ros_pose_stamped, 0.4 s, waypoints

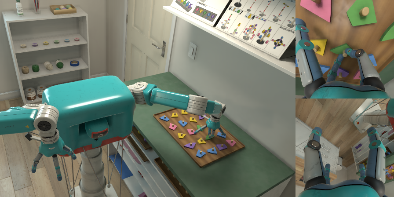R 341 -245 322, 0 0 -100, 0 100 0, 126, tips 0 -73 123, 72 0 123, 0 72 123, -72 0 123. L 239 683 30, -1 1 -100, -89 46 1, 9, tips 0 10 124, 96 0 109, 0 -12 124, -92 0 112. Base. Camera 1044 -319 1094, -69 44 -57, 48 87 9
right_pose: {position: {x: 0.3413, y: -0.2449, z: 0.3225}, orientation: {x: 0.001, y: -1.000, z: -0.002, w: 0.001}}
right_gripper: {position: 0.1261}
right_thumb: {thumb_x: 0.0000, thumb_y: -0.0726, thumb_z: 0.1232}
right_index: {index_x: 0.0724, index_y: 0.0000, index_z: 0.1233}
right_middle: {middle_x: 0.0000, middle_y: 0.0724, middle_z: 0.1233}
right_ring: {ring_x: -0.0724, ring_y: 0.0000, ring_z: 0.1233}
left_pose: {position: {x: 0.2392, y: 0.6833, z: 0.0297}, orientation: {x: 0.519, y: -0.854, z: -0.007, w: 0.001}}
left_gripper: {position: 0.0086}
left_thumb: {thumb_x: 0.0000, thumb_y: 0.0102, thumb_z: 0.1238}
left_index: {index_x: 0.0960, index_y: 0.0000, index_z: 0.1086}
left_middle: {middle_x: 0.0000, middle_y: -0.0118, middle_z: 0.1239}
left_ring: {ring_x: -0.0921, ring_y: 0.0000, ring_z: 0.1121}
base: {forward: 0.0000, left: 0.0000, turn_left: 0.000}

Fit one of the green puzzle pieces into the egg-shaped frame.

right_pose: {position: {x: 0.3416, y: -0.2447, z: 0.3219}, orientation: {x: 0.000, y: -1.000, z: 0.000, w: 0.001}}
right_index: {index_x: 0.0723, index_y: 0.0000, index_z: 0.1233}
right_middle: {middle_x: 0.0000, middle_y: 0.0723, middle_z: 0.1233}
right_ring: {ring_x: -0.0723, ring_y: 0.0000, ring_z: 0.1233}
left_pose: {position: {x: 0.2207, y: 0.6707, z: 0.0597}, orientation: {x: 0.519, y: -0.855, z: -0.007, w: 0.001}}
left_gripper: {position: 0.0000}
left_thumb: {thumb_x: 0.0000, thumb_y: 0.0021, thumb_z: 0.1179}
left_index: {index_x: 0.0896, index_y: 0.0000, index_z: 0.1137}
left_middle: {middle_x: 0.0000, middle_y: 0.0022, middle_z: 0.1150}
left_ring: {ring_x: -0.0882, ring_y: 0.0000, ring_z: 0.1155}
base: {forward: 0.0000, left: 0.0001, turn_left: -0.001}
